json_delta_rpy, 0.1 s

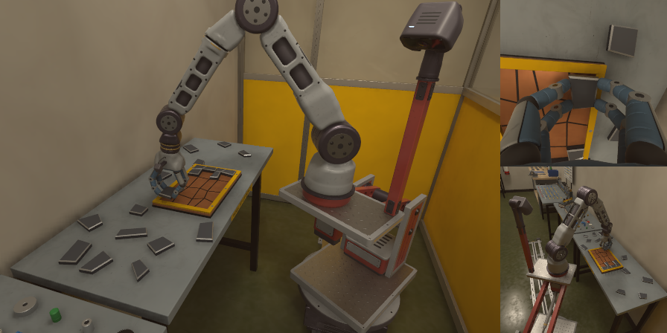R 701 -343 47, 8 -11 -99, 64 -76 13, 37, tips 18 -26 146, 18 28 146, -18 24 145, -18 -24 145. Base. Camera 1051 476 546, -59 -68 -43, -76 65 2

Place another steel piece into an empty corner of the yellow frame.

{"arm": {"position": {"x": -0.8, "y": -0.1, "z": -0.8}, "grip": 0.18}}
